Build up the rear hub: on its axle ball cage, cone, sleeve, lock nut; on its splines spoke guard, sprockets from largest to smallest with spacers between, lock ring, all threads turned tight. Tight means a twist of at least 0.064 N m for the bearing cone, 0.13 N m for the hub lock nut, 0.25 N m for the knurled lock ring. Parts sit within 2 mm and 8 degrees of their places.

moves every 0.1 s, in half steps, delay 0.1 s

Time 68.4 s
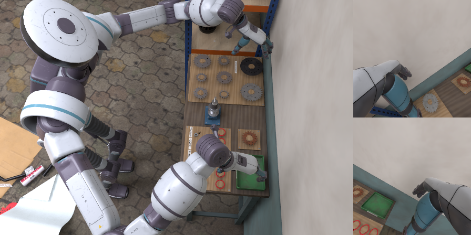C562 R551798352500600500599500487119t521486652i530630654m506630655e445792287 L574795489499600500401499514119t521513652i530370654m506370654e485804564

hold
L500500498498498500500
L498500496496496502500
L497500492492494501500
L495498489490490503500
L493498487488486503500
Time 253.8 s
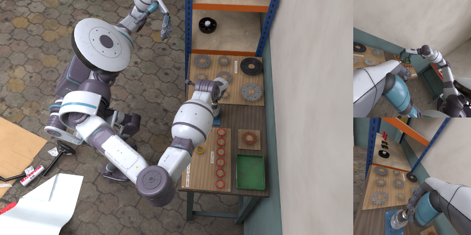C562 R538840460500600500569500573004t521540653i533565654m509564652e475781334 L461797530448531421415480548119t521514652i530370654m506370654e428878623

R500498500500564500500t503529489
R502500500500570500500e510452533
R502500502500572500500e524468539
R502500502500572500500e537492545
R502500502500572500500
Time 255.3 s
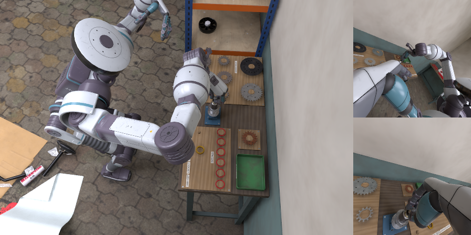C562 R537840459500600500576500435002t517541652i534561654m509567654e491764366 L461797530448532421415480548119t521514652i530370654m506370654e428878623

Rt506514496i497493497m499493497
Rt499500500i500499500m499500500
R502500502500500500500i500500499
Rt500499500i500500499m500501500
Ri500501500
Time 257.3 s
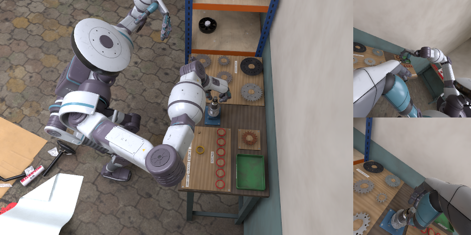C562 R538840460499600499599501512029t521533653i534583655m509583655e481773345 L461797530448531421415480548119t521514652i530370654m506370654e427878623

R500498500502416500500
R500500500504430500500e475542455
R502500498504462500500
hold
R500498502502498500500
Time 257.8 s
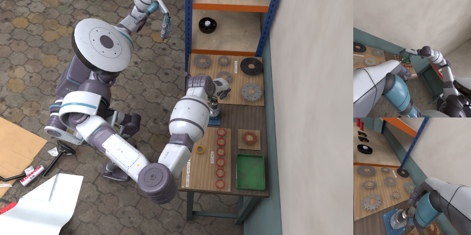C562 R538840459500600499582500557029t521533653i534583655m509583655e476781336 L461797530448531421415480548119t521514652i530370654m506370654e428878623

hold
R500500500
Rt500502500i500496500m500497500
Rt500505500i500494500m500494500
Ri500494500
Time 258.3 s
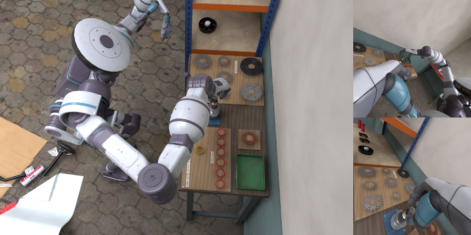C562 R538840460500600500582500557024t521535653i534580655m509580655e476781336 L461797530448531421415480548119t521514652i530370654m506370654e428878623

Rt500505500i500493500m500494500
Rt500499500i500493500m500494500
Ri500493500m500494500
Ri499493500m500494500
Ri499493500m500494500
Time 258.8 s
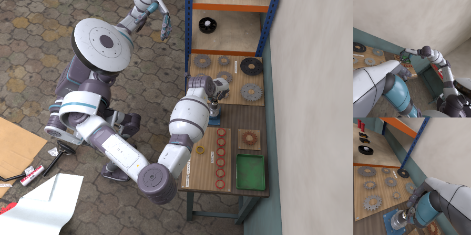C562 R538840460500600500582500557015t521536653i534570655m509572655e476781336 L461797530448531421415480548119t521514652i530370654m506370654e428878623

Rm500494500
Rt500506499i500496499m500498499
Rt501516496i499493496m499495496
Rt502525492i497489494m499491494
R500500500500512500500t503528490i497487494m498488493
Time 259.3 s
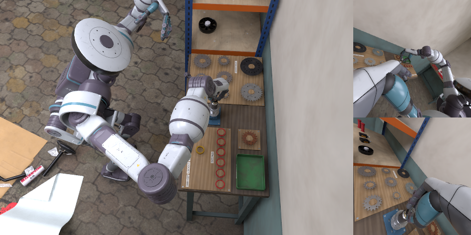C562 R538840460500600500582500557007t521538653i534564654m509567654e476781336 L461797530448531421415480548119t521514652i530370654m506370654e428878623

R502500500500538500500t504529489i496487494
R502498500500560500500m499488493e516464532
R504498500500570500500i496487494m500489494
R504498500498572500500m500487494e530456556
R502498498498574500500t509528490
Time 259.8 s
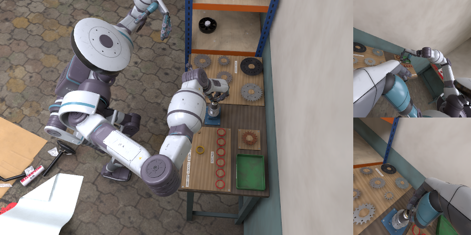C562 R537840460499600501598501517005t516541652i533564654m509568654e479776341 L461797530448531421415480548119t521514652i530370654m506370654e427878623

R502498498498574500500e534456570
R502498498498574500500t514528490m498485493
R500500500498572500500m497484492e535466579
R500500500498572500500
R500500500498572500500e531476576
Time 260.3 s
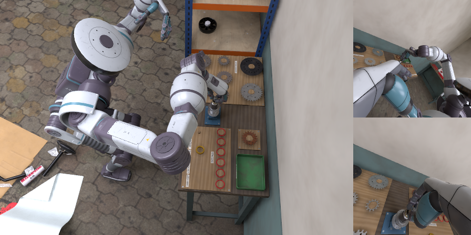C562 R537840459500600501589501454003t520541652i533563653m508568654e488767358 L461797530448532421415480548119t521514652i530370654m506370654e428878623

R502500498498572500500
R500500498498562502500
R500500498498536502500
Rt510527490i498492496m501484492
Rt499522492i499495498
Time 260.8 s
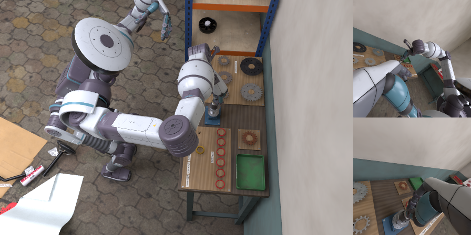C562 R538840460500600500557500418000t528546651i532558651m507569654e494764373 L461797530448531421415480548119t521514652i530370654m506370654e427878623

hold
Rt498513496i499497499m499490496
Rt499502499i499499499m499498499
Rt500499500i499500500m499500500
hold
R498500498500498500500t500499500i500501500m499500500
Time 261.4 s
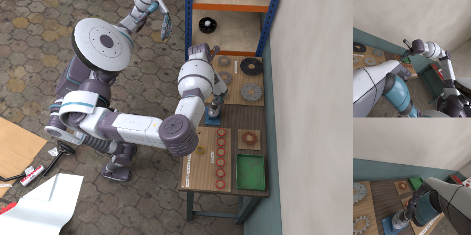C562 R538840460500600500557500418001t529544652i532559652m508571655e495764373 L461797530448531421415480548119t521514652i530370654m506370654e427878623

Ri500501499m500501499
Rt500496499i501506500m500504499
Rt497491500i501513501m501510499
R496500496t495489501i501519501m501513499
Rt495492502i501521502m501508501
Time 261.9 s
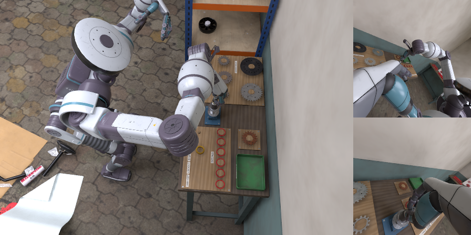C562 R538840460500600500558500418015t527538651i533568652m508578654e495764373 L461797530448531421415480548119t521514652i530370654m506370654e427878623

Rt496497502i500516502m501502501
Rt497501501i500506502
Ri500499501
Rt499501500
Rt500499500i500499500m500501500
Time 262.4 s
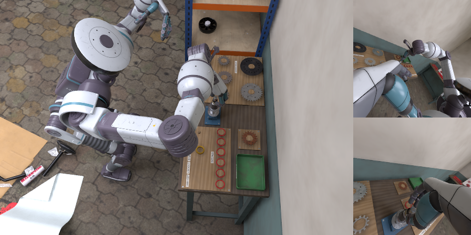C562 R537840459500600500558500418029t522534653i533583655m509583655e494764373 L461797530448531421415480548119t521514652i530370654m506370654e427878623

R500498500t500495500i500504500m500504500
R500496500t500492500i500508500m500508500
R500484500t500490500i500510500m500510500
R500470500t500489500i500511500m500511500e490480501
R504458504t500489500i500511500m500511500e488474503
R507456511500498500500t500488500i500511500m500511500
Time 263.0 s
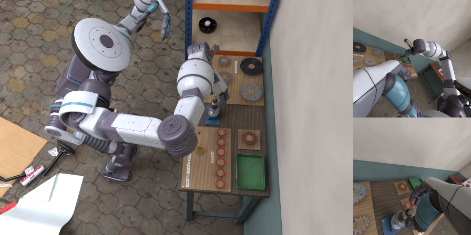C562 R538836459500600500558500418053t521522654i533595655m509595655e493760373 L461797530448531421415480548119t521514652i530370654m506370654e427878623

R518470522500494500500t500488500i500511500m500511500
R526488533500488500500t500488500i500511500m500511500
R533504542500478500500t500488500i500511500m500512500
R539512549500468500500t500488500i500511500m500512500
R538516551500462498500t500490500i500510500m500510500e514512520
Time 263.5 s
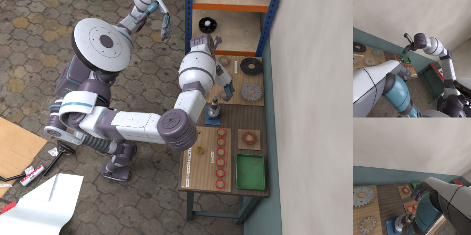C562 R543831466500600500565500424085t521505654i533611655m509611655e494760377 L461797530448531421415480548119t521514652i530370654m506370654e427878623

R539520549500460498500i500506500e512512516
R537522547502460498500e513520510
R537526547502462498500e515526506
R535528546502462498500e515528506
R535528546502460498500e515528508
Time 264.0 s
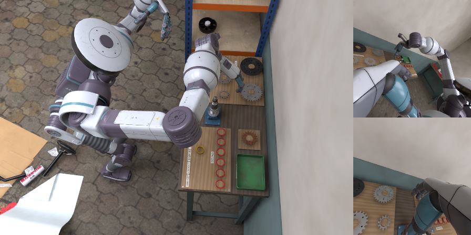C562 R553836479499600499587500451104t521495654i534620655m509620655e499765382 L461797530448532421415480548119t521514652i530370654m506370654e428878623

R535530546502460498500e514528504
R537528545502462498500
R535528544502462498500
R535530546502462498500
R535528546502460498500
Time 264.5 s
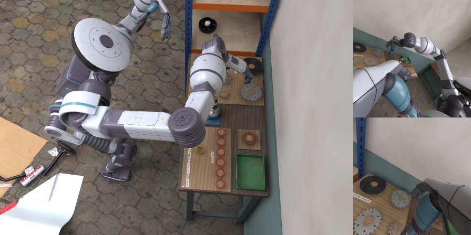C562 R562843491499600499599500485104t521495654i533620655m509620655e503772385 L461797530448532421415480548119t521514652i530370654m506370654e428878623

R535528546502460498500e513534506
R537528545504462498500e513534508
R535528546504462498500e515536512
R535528546502462498500e514538514
R535530546502460498500e516542518
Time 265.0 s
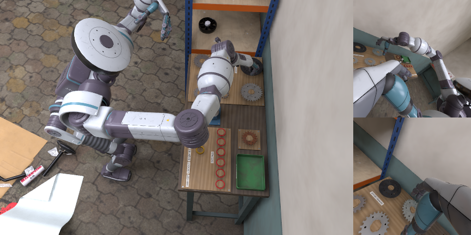C562 R572851503500600500598500520104t521495654i533620655m509620655e507781389 L461797530448532421415480548119t521514652i530370654m506370654e428878623

R537530545502460498500e516544520
R537528545502462498500e515546524
R535530546502462498500e515546528
R535530546502462498500e514548532
R537530547502462498500e514554536
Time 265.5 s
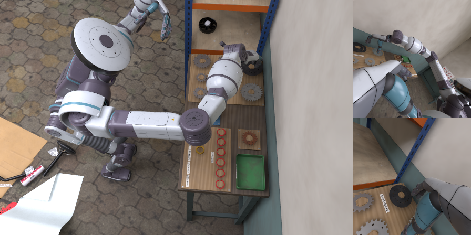C562 R581858516500600500585500553104t521495654i533620655m509620655e511792396 L461797530448532421415480548119t521514652i530370654m506370654e427878623

R537528545502462498500e513554542
R537530547502464498500e512552552
R537530547502466500500
R532526540502474500500
R523518529502486498500
